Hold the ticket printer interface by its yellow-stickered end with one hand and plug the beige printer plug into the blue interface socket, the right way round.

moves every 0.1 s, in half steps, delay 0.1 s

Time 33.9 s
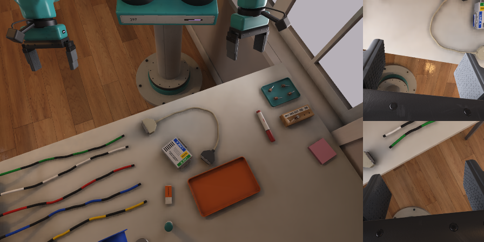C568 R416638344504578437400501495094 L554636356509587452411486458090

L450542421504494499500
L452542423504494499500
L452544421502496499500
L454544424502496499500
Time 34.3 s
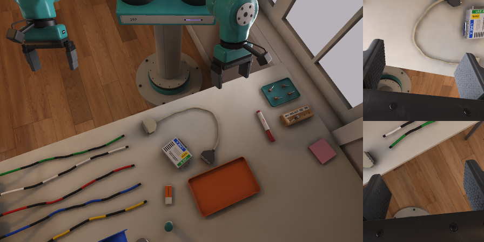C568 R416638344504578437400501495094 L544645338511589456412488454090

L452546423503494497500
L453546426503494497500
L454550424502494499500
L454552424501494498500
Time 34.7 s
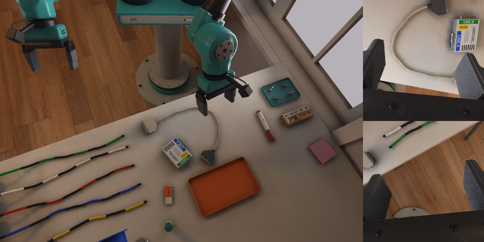C568 R416637344504578437400501495094 L533655321515590459414491450090

L455552428501492496500
L456554431501492496500
L458558431503494497500
L460564432503494497500
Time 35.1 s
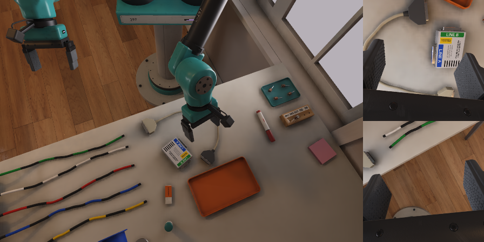C568 R416637344504578437400501495094 L524667306519590462417494445090

L462566437501492496500
L465570442501490496500
L471566452503490497500
L479556465503492497500
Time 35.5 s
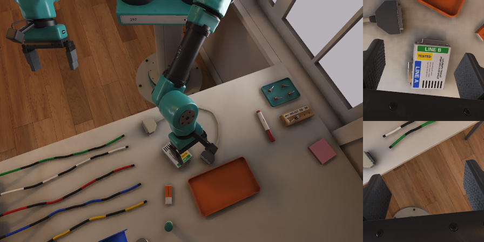C568 R416638344504578437400501495094 L516682293523591465421497439090

L485548475502494499500
L490536485502494499500
L496520493
hold
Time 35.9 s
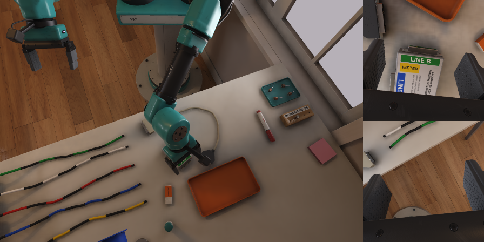C568 R416638344504578437400501495094 L513691288526591469424500435090

hold
L500500500
L500500500500500500490
L499506502
L496512505
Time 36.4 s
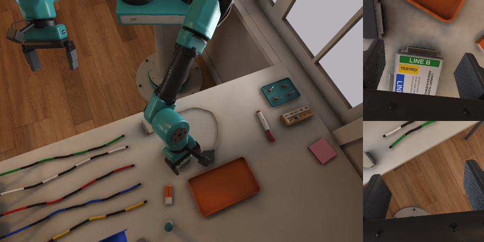C568 R416638344504578437400501495094 L513692288526591469424500436085

L496522505500498500500
L496530505
L499534504500498500500
L499530502
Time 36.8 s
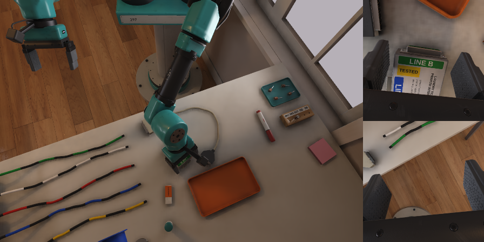C568 R416638344504578437400501495094 L512697289526591469424500435080

L500524500
L500516500
L502508501
L502504501
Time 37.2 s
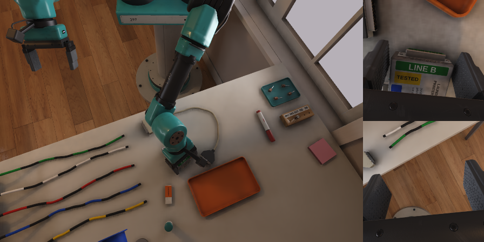C568 R416638344504578437400501495094 L512701289527591469425500434080

hold
L498500499500500500460
L498500499500500500460
L500500500500500500460
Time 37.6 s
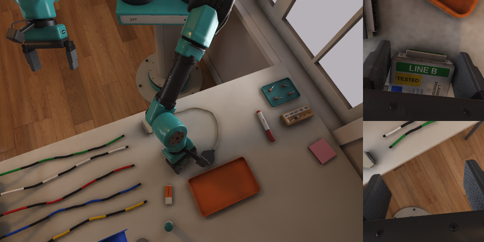C568 R416638344504578437400501495094 L512702289527591469425500434073

L500500500500500500460
L500500500500498500490
L499500502500492500490
L501500504500486500490
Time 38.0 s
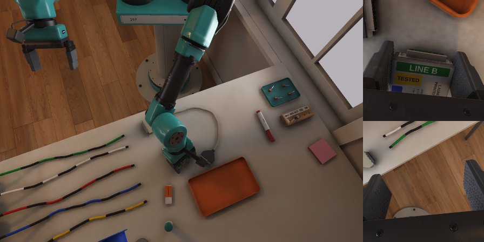C568 R416638344504578437400501495094 L512702289527591470425500433070

L500500506500476500500
L500500508500468500500
L501500511501466498500
L501500511500466500500
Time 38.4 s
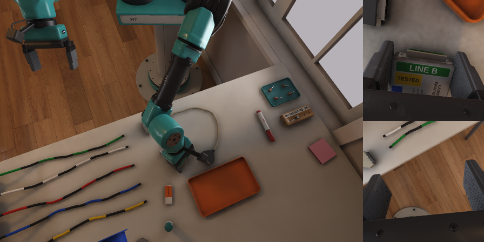C568 R416638344504578437400501495094 L512702291532591475440500420070

L503500511500464500500
L504500514501464498500
L504500514500464500500
L504500514500464500500
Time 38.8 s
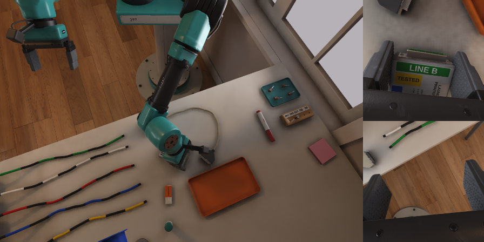C568 R416638344504578437400501495094 L513702293537591484460500408070

L504500514501466498500
R504502499500500500490 L503500511501468498500
R519510493502504499500 L503500509500472500500
R536520486505510497500 L502500509500476500500
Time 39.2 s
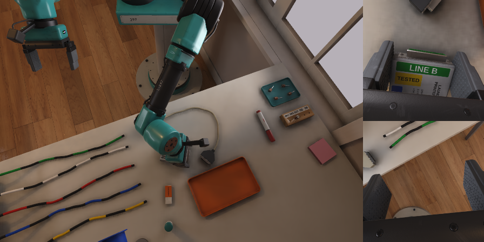C568 R417638344504578437400501495090 L514702296540591495487500401070

R554532479507514496500 L502500507501484498500
R570542475509518497500 L501500504500488500510
R577546473511522497500 L501500502500494500508
R579548473511526499500 L500500500499498502500
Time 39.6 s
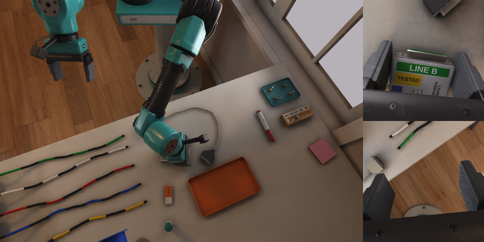C568 R430646339499582442400504507084 L514702297540591499499500400078

R577550473509528498500 L500502500502500509500
R577554473509528498500 L500502500501500517500
R577556473509530498500 L500500500501500525500
R574556474509532498500 L500500500499500531500
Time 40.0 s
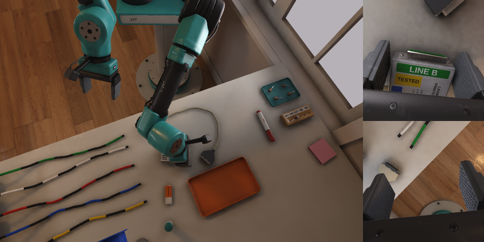C568 R447657333489586450404504528084 L514702298532595500499500400078

R570556475507534498500 L500500500501500534500
R566558476506534500500 L500500500501500534500
R558556480504534499500 L500500500501500534500
R553556482505534497500 L500500500501500534500
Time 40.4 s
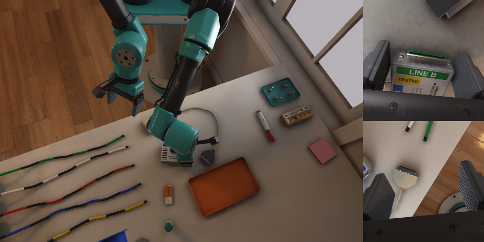C568 R462670328478589459415503552084 L514702297508600500499500400078

R546554485505534497500 L502498501501500534500
R542554485505534497500 L500500500502500534500
R534552489504532499500 L500498500502500534500
R527548493504530499500 L502498501501498534500
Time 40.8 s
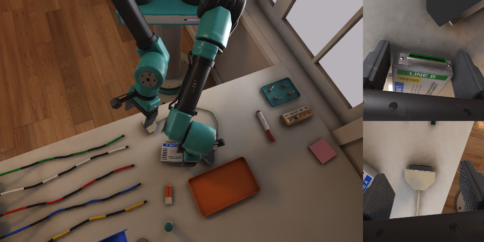C568 R470680325472590468429503570084 L514702298486599500499500400078

R520540496504526499500 L500496500501498534500
R511532497502522501500 L500498500502500530500
R507522498502516501500 L500498500501500523500
R504514499502510501500 L502500501499500516500
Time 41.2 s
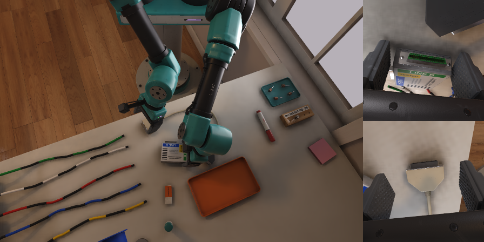C568 R475690324466591477445501584084 L514702297461592500499500400078

R502508501 L500500500500500508500
R500502500500502500500
hold
L500500500500500500460
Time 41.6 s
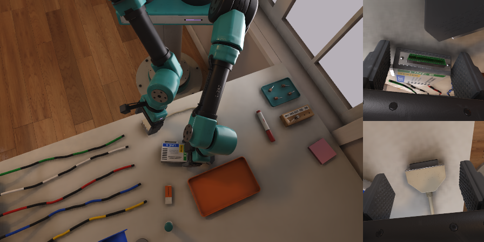C568 R476691323465591479448500586084 L514702297456590500499500400078

L500500500500500500460
L500500500500500500460
L500500500500500500490
L500500500500500500490
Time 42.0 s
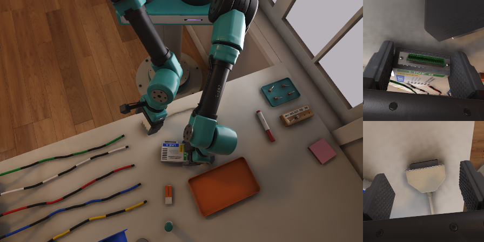C568 R475691323465591479448500586084 L514702297456590500499500400070

L500500500500500500490
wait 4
R506508502500500500488
R510518503
R508530502
R506536502
R504536501
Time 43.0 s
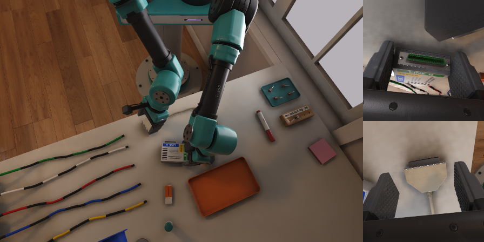C568 R477694324465591479448500586072 L514702297456590500499500400070

R500530500
R500524500
R500516500
R500508500
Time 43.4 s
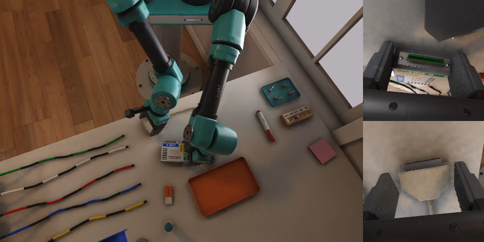C568 R477701324465591479448500586072 L514702297456590500499500400070

hold
hold
R500500500500500500460
R500500500500500500460
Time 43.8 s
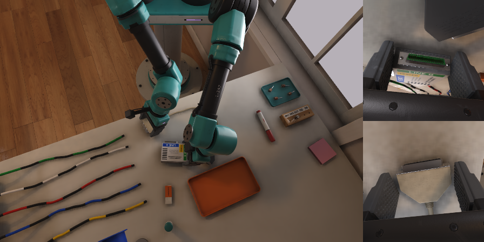C568 R477702324465591479448500586072 L514702297456590500499500400070

R500500500500500500460
R500500500500500500490
R500496500500500500490
R500484500500500500490
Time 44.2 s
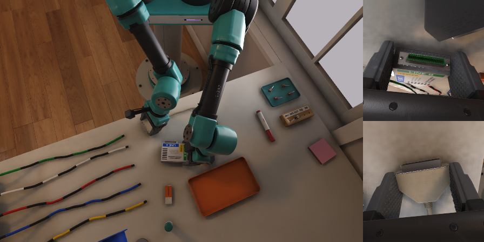C568 R477702324465591479448500586061 L514702297456590500499500400070

R500472500
R500472500
R500476500
R500486500
